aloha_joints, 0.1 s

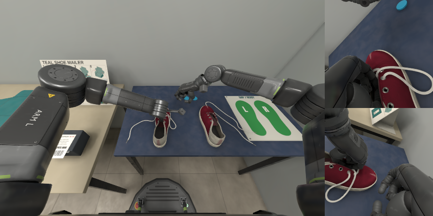R joints 94 41 -98 87 109 -49 -22, 531 -118 159, -8 4 -100, 47 88 0, 5, tips 18 32 106, 18 62 108, 7 43 74, -10 40 66, -22 39 59. L joints 97 13 -119 100 52 -65 99, 483 2 62, -5 5 -100, -100 7 6, 0, tips 17 -39 108, 19 -52 109, 6 -43 73, -10 -40 67, -22 -39 60. Torso joints 275. Base. Head 0 46. Camera 100 -2 602, 66 0 -76, 0 -100 0
[1.698, 0.222, -2.075, 1.737, 0.901, -1.130, 1.720, 0.00, 0.017, -0.039, 0.108, 0.019, -0.052, 0.109, 0.006, -0.043, 0.073, -0.010, -0.040, 0.067, -0.022, -0.039, 0.060, 1.632, 0.722, -1.705, 1.523, 1.895, -0.857, -0.382, 0.06, 0.018, 0.032, 0.106, 0.018, 0.062, 0.108, 0.007, 0.043, 0.074, -0.010, 0.040, 0.066, -0.022, 0.039, 0.059, 0.275, 0.000, 0.000, 0.000, -0.001, 0.800]

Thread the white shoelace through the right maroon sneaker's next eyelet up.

[1.695, 0.224, -2.077, 1.739, 0.897, -1.128, 1.722, 0.00, 0.018, -0.044, 0.105, 0.020, -0.047, 0.105, 0.006, -0.043, 0.070, -0.010, -0.040, 0.064, -0.021, -0.039, 0.057, 1.632, 0.722, -1.705, 1.522, 1.895, -0.858, -0.382, 0.06, 0.018, 0.033, 0.106, 0.018, 0.061, 0.107, 0.007, 0.043, 0.074, -0.010, 0.040, 0.066, -0.021, 0.039, 0.059, 0.275, 0.000, 0.000, 0.000, -0.001, 0.800]
